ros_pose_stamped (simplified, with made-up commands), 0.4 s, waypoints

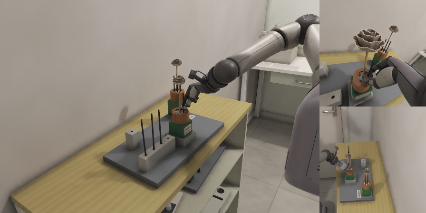R 497 -142 155, 37 38 -85, 70 -71 -1, 3, tips 13 28 105, 13 51 106, 5 37 62, -8 34 55. Base. Camera 40 543 548, 58 -69 -43, -78 -62 -5
pose: {position: {x: 0.4974, y: -0.1423, z: 0.1551}, orientation: {x: -0.890, y: -0.363, z: -0.252, w: 0.110}}
gripper: {position: 0.0033}
thumb: {thumb_x: 0.0125, thumb_y: 0.0280, thumb_z: 0.1046}
index: {index_x: 0.0134, index_y: 0.0512, index_z: 0.1056}
middle: {middle_x: 0.0052, middle_y: 0.0366, middle_z: 0.0620}
ring: {ring_x: -0.0084, ring_y: 0.0337, ring_z: 0.0549}
base: {forward: 0.0000, left: 0.0000, turn_left: 0.000}

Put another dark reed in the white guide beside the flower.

pose: {position: {x: 0.4682, y: -0.1210, z: 0.1673}, orientation: {x: -0.876, y: -0.396, z: -0.247, w: 0.119}}
thumb: {thumb_x: 0.0126, thumb_y: 0.0285, thumb_z: 0.1046}
index: {index_x: 0.0134, index_y: 0.0515, index_z: 0.1056}
middle: {middle_x: 0.0051, middle_y: 0.0364, middle_z: 0.0615}
ring: {ring_x: -0.0084, ring_y: 0.0337, ring_z: 0.0550}
base: {forward: -0.0002, left: -0.0001, turn_left: 0.000}
